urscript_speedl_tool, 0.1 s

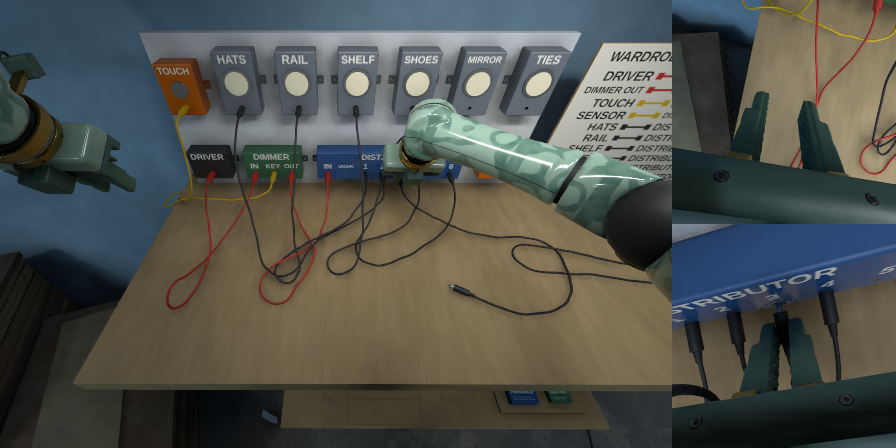R 145 405 547, -1 84 54, 100 2 -1, 10. L -319 266 349, -1 85 52, 100 1 0, 27. Base. Head 0 45. Camera 469, 0 71 71, 100 0 0

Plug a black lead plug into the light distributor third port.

speedl(in_tool([0.030, -0.004, 0.024, -0.04, -0.01, 0.00]), a=5) # right
rq_move(255) # right
speedl(in_tool([0.000, 0.000, 0.000, 0.00, 0.00, 0.00]), a=5) # left
rq_move(194) # left
set_base([0.000, 0.000, 0.00])
set_head([0.00, 0.00])
